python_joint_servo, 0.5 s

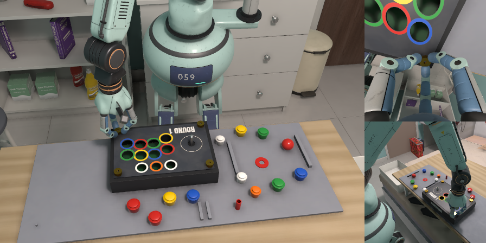R joints 32 30 119 9 24 57, 342 -227 856, 0 0 -100, -12 -99 0, 15, tips 0 -16 146, 14 6 146, -13 8 147. Torso joints 283. Base. Camera 1059 -87 1583, -71 4 -70, 5 100 1
arm.servo_j([0.555, 0.526, 2.084, 0.160, 0.422, 0.995])
arm.gripper.move(0.015)
arm.move_thumb(0.000, -0.016, 0.146)
arm.move_index(0.014, 0.006, 0.146)
arm.move_middle(-0.013, 0.008, 0.147)
torso.move(0.283)
base.move(0.000, 0.000, 0.000)

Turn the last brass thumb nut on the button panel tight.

arm.servo_j([0.557, 0.519, 2.094, 0.171, 0.412, 1.145])
arm.gripper.move(0.000)
arm.move_thumb(0.000, -0.005, 0.141)
arm.move_index(-0.003, 0.002, 0.138)
arm.move_middle(0.000, -0.004, 0.139)
